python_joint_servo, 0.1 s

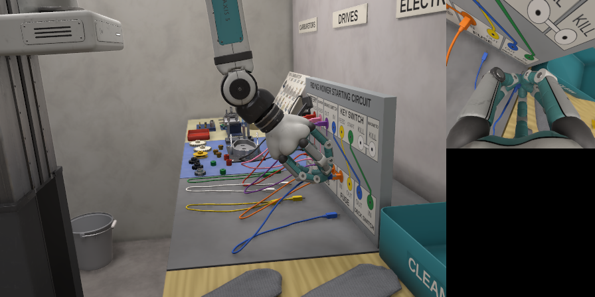R joints 24 64 109 -23 -36 112, 618 -184 153, 67 -5 -74, -29 -93 -21, 6, tips 0 -10 142, 8 -3 141, 5 7 141, -4 13 144, -12 -8 143. Torso joints 946. Base. Camera 375 -941 416, 4 97 -25, 100 -6 -6
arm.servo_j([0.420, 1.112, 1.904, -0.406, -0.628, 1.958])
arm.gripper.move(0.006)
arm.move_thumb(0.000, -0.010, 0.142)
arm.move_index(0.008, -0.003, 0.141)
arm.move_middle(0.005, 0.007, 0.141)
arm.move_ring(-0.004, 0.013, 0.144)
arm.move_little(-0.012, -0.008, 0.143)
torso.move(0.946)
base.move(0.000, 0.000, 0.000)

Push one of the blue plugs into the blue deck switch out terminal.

arm.servo_j([0.353, 1.218, 1.797, -0.333, -0.641, 1.947])
arm.gripper.move(0.000)
arm.move_thumb(0.000, 0.003, 0.134)
arm.move_index(-0.010, 0.003, 0.127)
arm.move_middle(-0.006, -0.009, 0.128)
arm.move_ring(0.005, -0.010, 0.127)
arm.move_little(0.009, 0.005, 0.126)
